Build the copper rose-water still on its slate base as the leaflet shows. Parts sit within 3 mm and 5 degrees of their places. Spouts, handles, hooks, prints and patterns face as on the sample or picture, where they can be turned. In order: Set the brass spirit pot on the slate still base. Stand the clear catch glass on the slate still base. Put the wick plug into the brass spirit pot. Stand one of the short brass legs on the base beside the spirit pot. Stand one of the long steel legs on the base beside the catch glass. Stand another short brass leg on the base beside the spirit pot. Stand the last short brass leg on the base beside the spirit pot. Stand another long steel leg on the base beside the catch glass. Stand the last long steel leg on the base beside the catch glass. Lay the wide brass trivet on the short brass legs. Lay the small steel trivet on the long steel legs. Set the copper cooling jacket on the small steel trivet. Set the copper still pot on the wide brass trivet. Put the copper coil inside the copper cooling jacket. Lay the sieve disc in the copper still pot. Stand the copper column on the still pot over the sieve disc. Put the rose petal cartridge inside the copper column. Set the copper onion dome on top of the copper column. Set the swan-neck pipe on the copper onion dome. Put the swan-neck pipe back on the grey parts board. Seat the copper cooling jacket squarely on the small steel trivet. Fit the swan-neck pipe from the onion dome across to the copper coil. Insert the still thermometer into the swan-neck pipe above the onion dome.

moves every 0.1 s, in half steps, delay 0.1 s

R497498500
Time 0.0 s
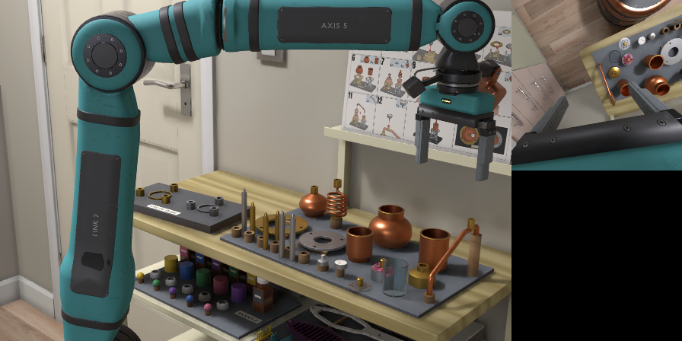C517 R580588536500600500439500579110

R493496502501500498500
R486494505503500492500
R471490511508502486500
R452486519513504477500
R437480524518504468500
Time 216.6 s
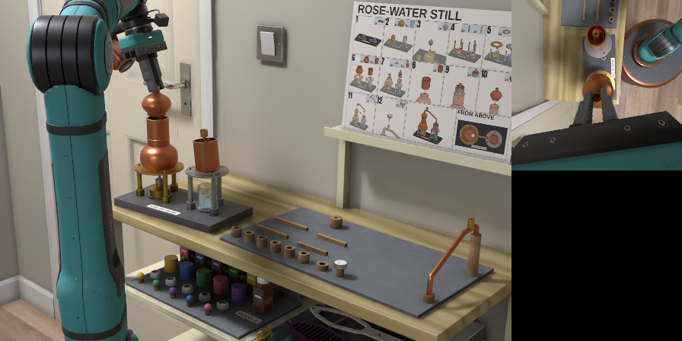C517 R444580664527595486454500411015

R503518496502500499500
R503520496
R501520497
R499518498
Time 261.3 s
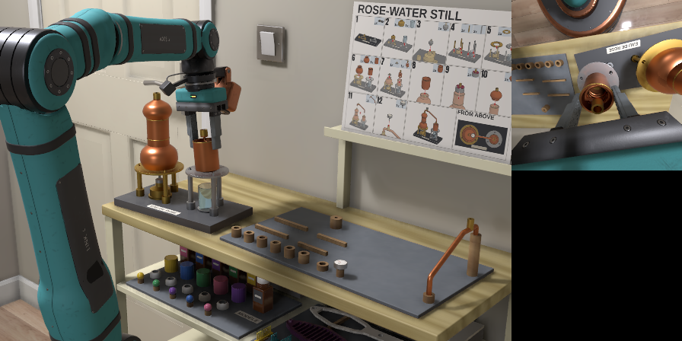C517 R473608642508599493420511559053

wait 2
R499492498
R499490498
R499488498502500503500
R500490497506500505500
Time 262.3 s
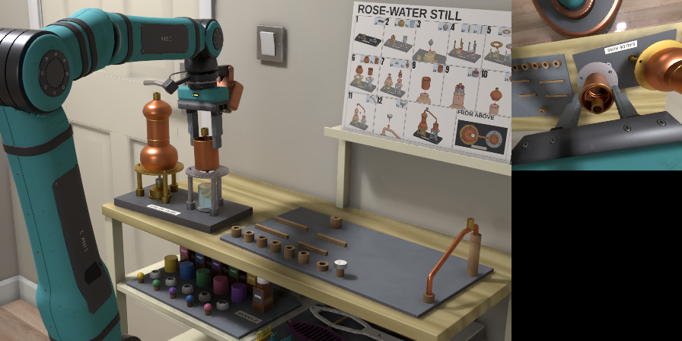C517 R473607642503600496420505560054

hold
hold
hold
hold
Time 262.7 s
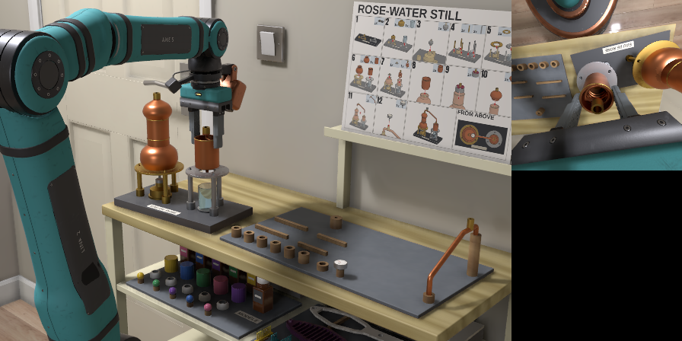C517 R473606642500600500420501560054

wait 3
R499498498501500502500
R499502498
R499506498
R499506498
R499508498
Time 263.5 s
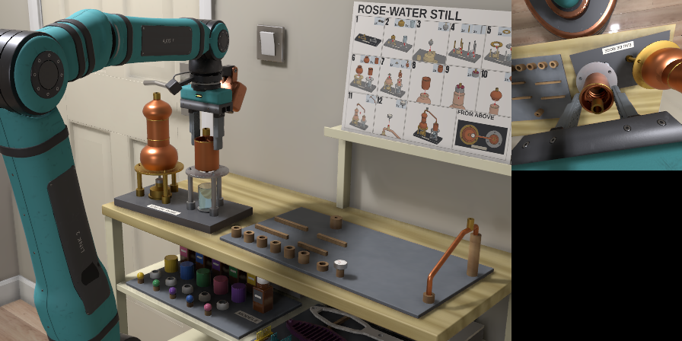C517 R473607642500600500420500560054

R499506498
R499506498
hold
hold
R499496498
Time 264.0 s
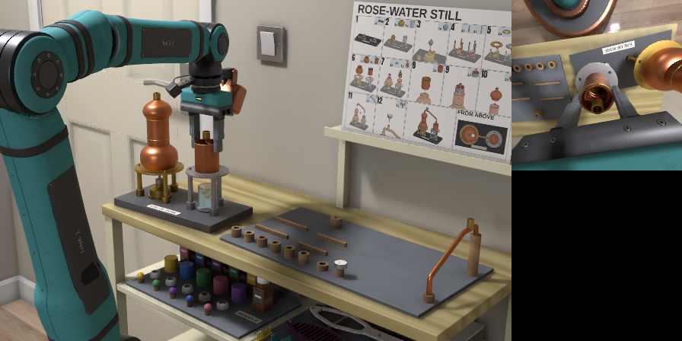C517 R473608642500600500420500560054

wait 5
R499498498500500500512
hold
hold
hold
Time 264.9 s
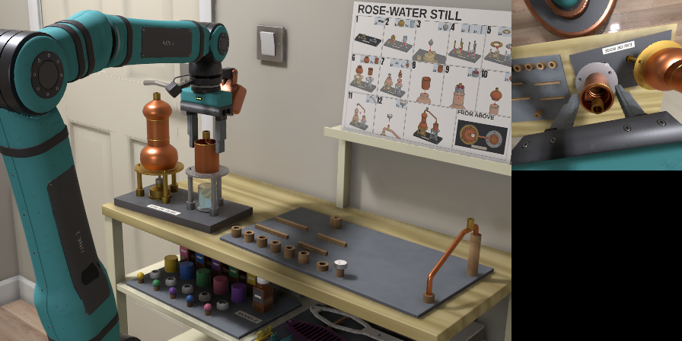C517 R473608642500600500420500560066

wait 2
R499486498
R499472498
R499454498
R499444498
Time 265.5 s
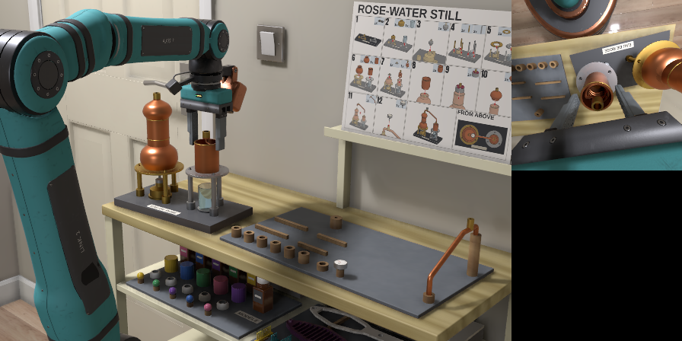C517 R473607642500600500420500560066

R499440498
R504442495
R521452474
R543464453
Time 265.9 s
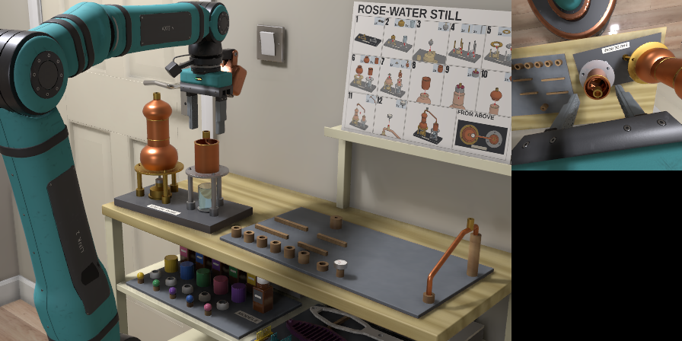C517 R474597641500600500420500560066

R566480428502502499500
R581492412503502498500
R591502402505502494500
R596508398507504492500
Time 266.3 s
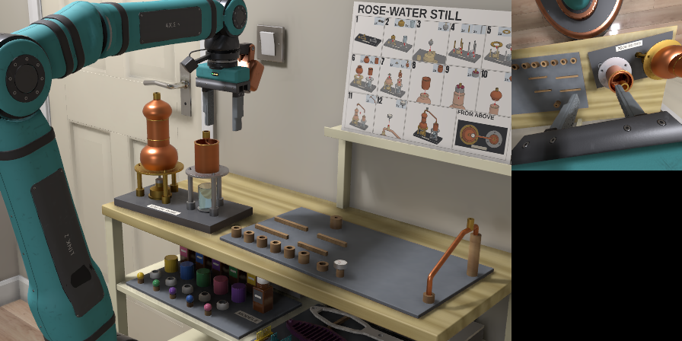C517 R485594630500600501420499560066

R598514398506504491500
R601516398506504491500
R601518398507504489500
R599520396508504491460
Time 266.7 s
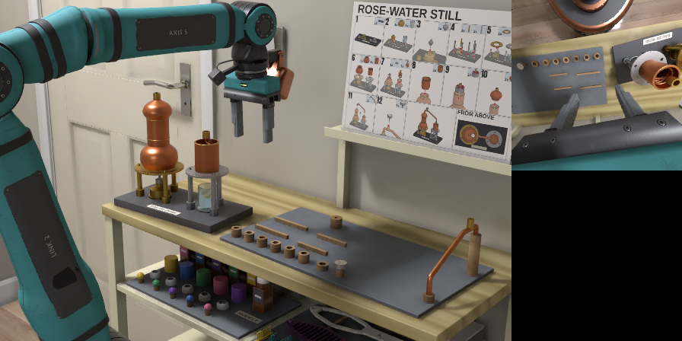C517 R501596613504600506422499562066

R598520399508504491460
R599522400507504489464
R598524399507506489500
R598526399507506489500
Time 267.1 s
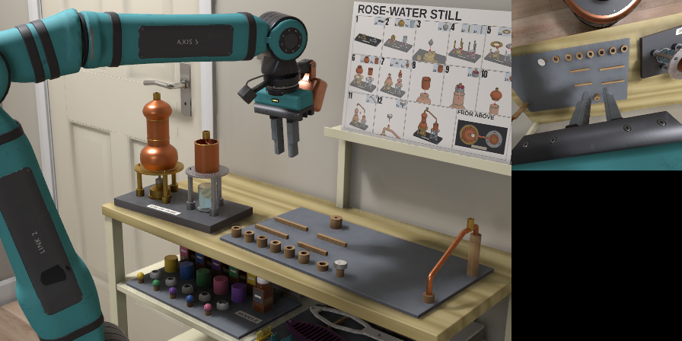C517 R518599597508599511423500564023

R598528399508506491500
R599528400508504491500
R598530399508504491500
R597530399508504491500
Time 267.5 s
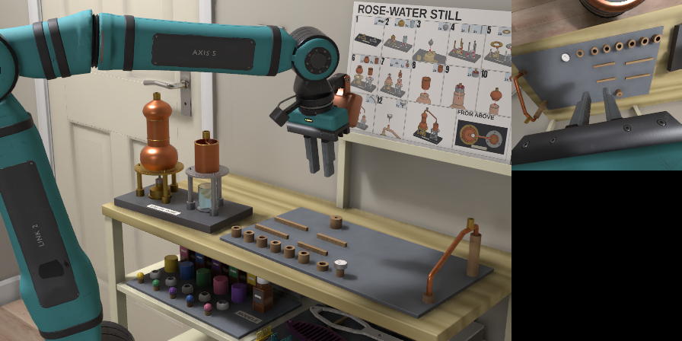C517 R534604581513598516425500566023

R598532400508504491500
R599534401508504490500
R598536400506504492500
R596540401506506492500
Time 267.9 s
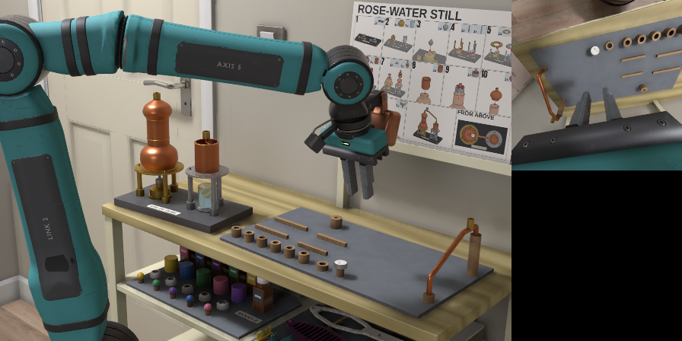C517 R550610565518596520426499568023

R594542402507504493500
R592546405507504493500
R586548413
R574550424502502496500
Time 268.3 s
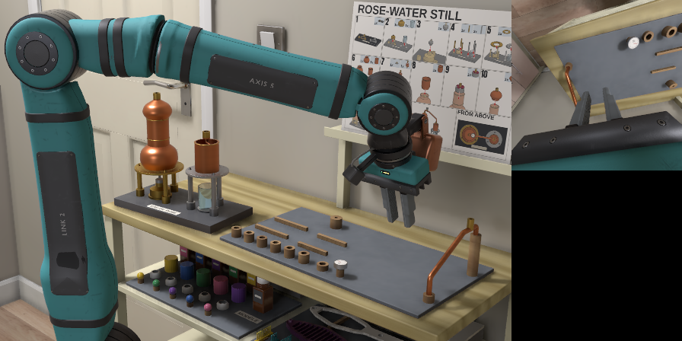C517 R566617549522594524428499569023

R556550440500502497500
R537546458
R520536478
R509526489
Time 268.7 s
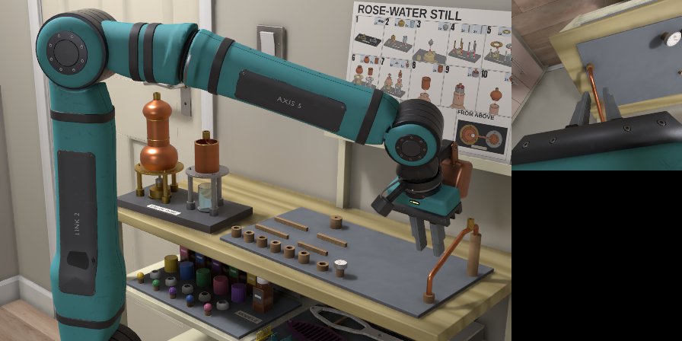C517 R575624540523594525429499570023

R501514496
hold
hold
hold
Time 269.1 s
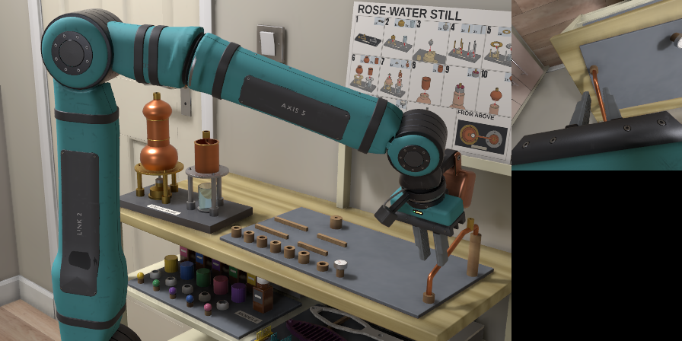C517 R577628538523594525429499570023

hold
hold
R497498503
hold
R496496504
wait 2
R497498500
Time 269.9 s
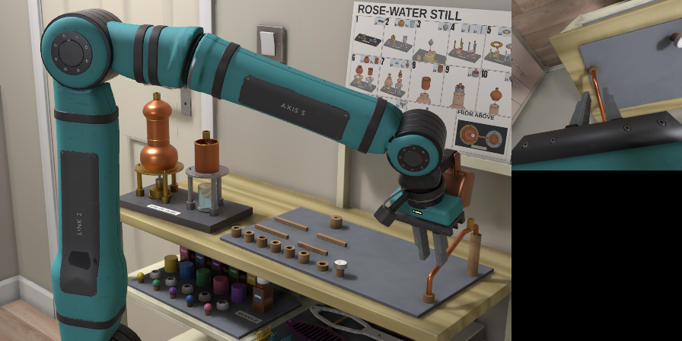C517 R576628538523594524429499570023

hold
hold
R497510500
R500524500
R500540500500498497500
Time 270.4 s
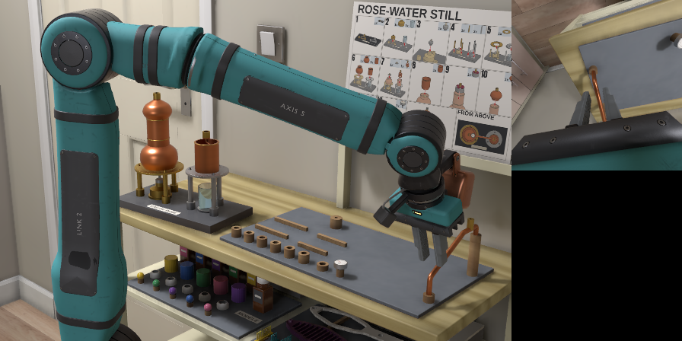C517 R576629538523594524429500570023

R500550500
R497544500
R497536500500500500500
R497518500
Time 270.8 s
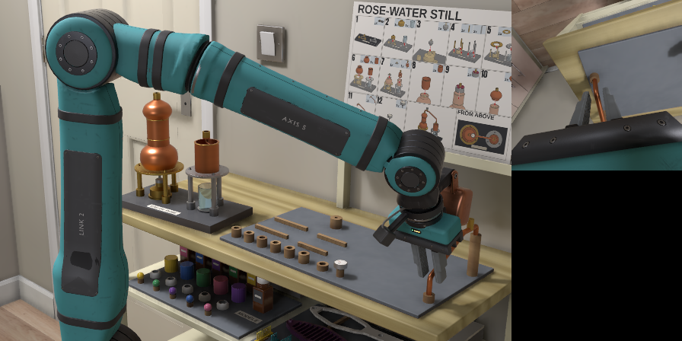C517 R577637538524594525428500570023

hold
hold
R497498500500500500477
hold
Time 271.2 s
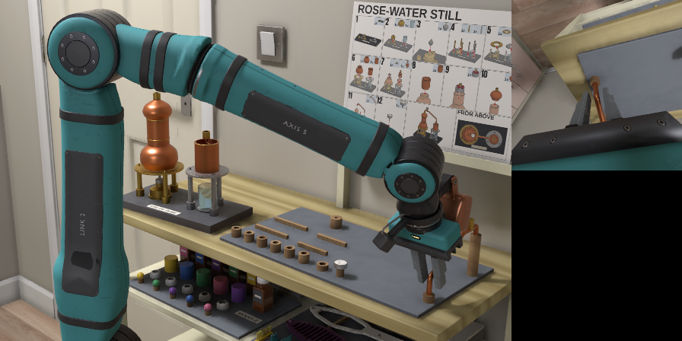C517 R577639538524594525428500570023

hold
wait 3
R497488500
R496476501
R497458503
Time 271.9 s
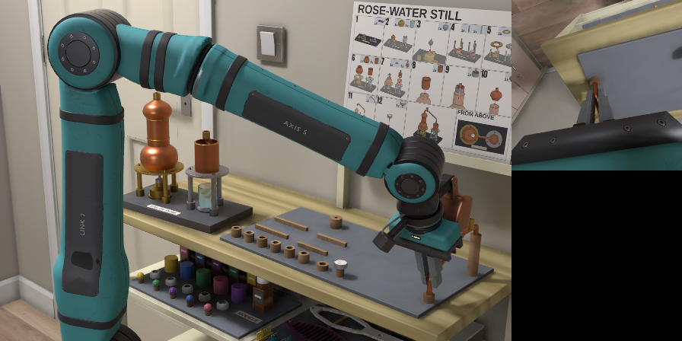C517 R577639538524594525428500570008

R494442506
R481420518499496499500
R466404533497490500500
R445398553496482501500
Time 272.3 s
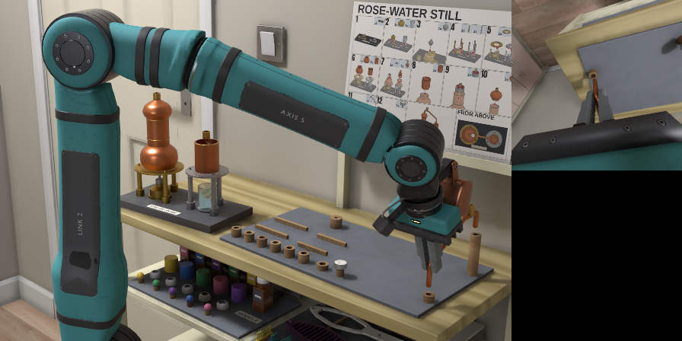C517 R576631539524594524428500569008

R433404566496474501500
R422416575494466502500
R418426577493460504500
R417436579492456503500
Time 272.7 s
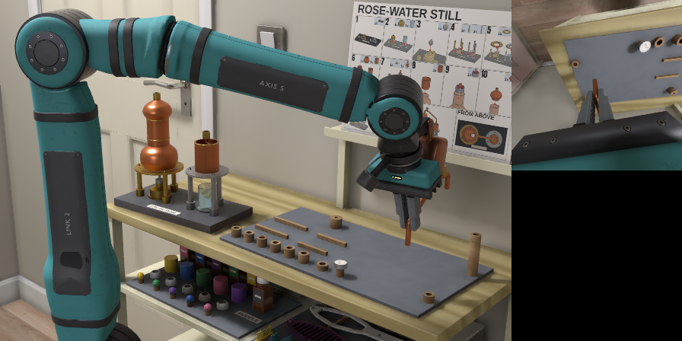C517 R568617547521595524421502561008

R416442581492454503500
R415448582493454504500
R414452583495454504500
R413456584497454503500
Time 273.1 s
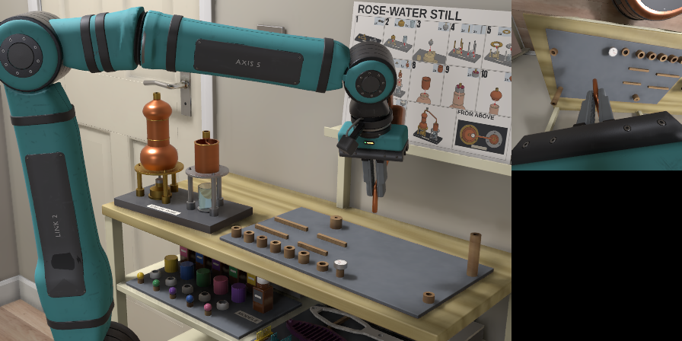C517 R553605562513596523407503537008

R413458583497454505500
R411462582497454505500
R414464583499454504500
R413466585500452504500
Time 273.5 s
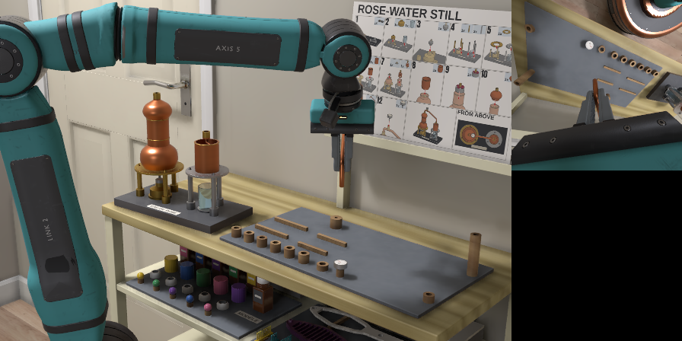C517 R539598576504597523401502511008

R412466584502452504500
R412468586502452506500
R412468587503454506500
R411470587503454505500
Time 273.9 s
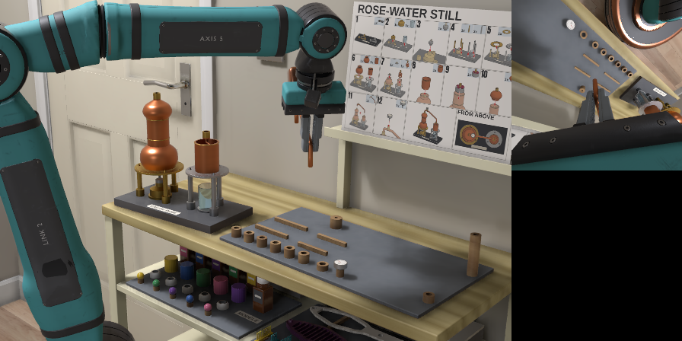C517 R524593590496597522401500484008

R411472586505454505500
R410474586507452506500
R410476586507454505500
R410476587508454506500
